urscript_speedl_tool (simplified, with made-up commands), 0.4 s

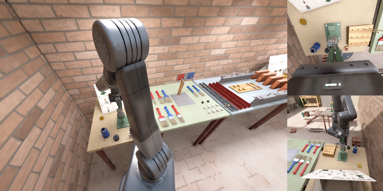R -176 535 488, 1 100 0, 97 -1 24, 5. Base. Camera 768, 0 66 75, 100 0 0

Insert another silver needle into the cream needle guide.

speedl(in_tool([0.001, -0.001, 0.064, -0.01, -0.01, 0.00]), a=5)
rq_move(213)
set_base([0.000, 0.000, 0.000])
